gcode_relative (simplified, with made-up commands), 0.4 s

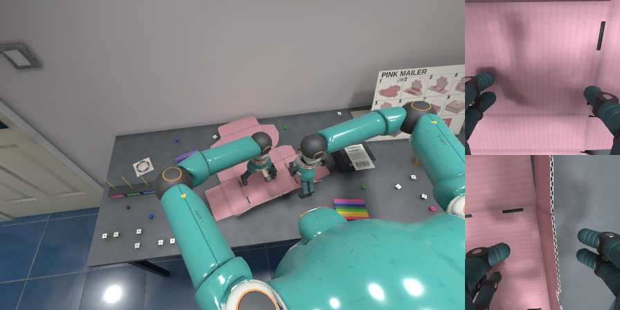R 357 -82 75, 0 0 -100, -100 0 0, 69, tips 0 -42 141, 12 43 143, -12 44 144. L 442 41 45, 0 -1 -100, -1 100 -1, 94, tips 0 54 147, 12 -57 147, -12 -58 147. Base. Camera 54 236 848, 55 -14 -83, -32 -95 -5

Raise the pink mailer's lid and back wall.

T1 G91 G1 X45.2 Y-6.9 Z43.1 A0.1 B-0.3 C0.5 S124.2
T1 M100 (thumb) 0.0 -19.2 0.6
T1 M100 (index) 0.0 17.2 1.5
T1 M100 (middle) 0.0 17.4 1.5
T2 G91 G1 X-6.0 Y30.4 Z35.1 A0.1 B0.1 C-15.8 S99.6
T2 M100 (thumb) 0.0 3.8 -0.8
M100 (base) -0.3 -0.1 0.0
